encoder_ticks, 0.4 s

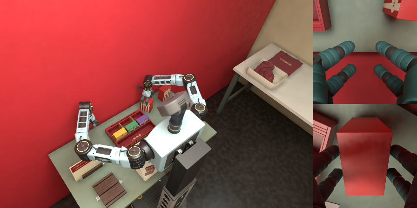R joints 87 41 -106 80 -89 72 -77, 539 -236 119, -1 0 -100, 43 -90 0, 62, tips 19 -39 131, 19 39 131, -19 39 131, -19 -40 131. L joints 77 44 -81 79 -99 88 124, 551 260 176, 0 0 -100, 1 100 0, 26, tips 19 21 131, 19 -21 131, -19 -20 131, -19 21 131. Torso joints 818. Base. Camera -325 562 1548, 43 -45 -78, -64 -76 9
3036,2515,842,2956,1033,2867,1176,62,19,-39,131,19,39,131,-19,39,131,-19,-40,131,2922,2554,1132,2950,919,3052,3457,26,19,21,131,19,-21,131,-19,-20,131,-19,21,131,818,0,0,2048

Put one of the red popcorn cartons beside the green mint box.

3029,2515,840,2955,1027,2857,1177,65,19,-40,131,19,40,131,-19,40,131,-19,-41,131,2922,2554,1132,2950,919,3052,3457,26,19,21,131,19,-20,131,-19,-21,131,-19,21,131,818,0,0,2048
